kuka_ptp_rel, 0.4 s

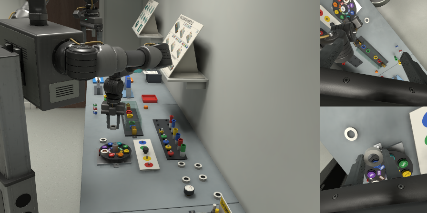R joints 88 2 -117 116 -66 -14 -24, 363 -51 111, 1 1 -100, 71 -70 0, 34. L joints 138 12 -85 125 -69 45 -146, 313 52 503, 0 0 -100, 0 100 0, 110. Torso joints 886. Base. Camera -480 -1149 808, 67 63 -39, 70 -71 7

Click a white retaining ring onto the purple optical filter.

R: PTP_REL {A1 -4.44, A2 -0.76, A3 -4.79, A4 11.17, A5 -1.93, A6 -10.43, A7 20.96}
R: GRIP(23.7)
L: PTP_REL {A1 -0.04, A2 0.03, A3 -0.07, A4 -0.05, A5 -0.03, A6 -0.02, A7 -0.12}
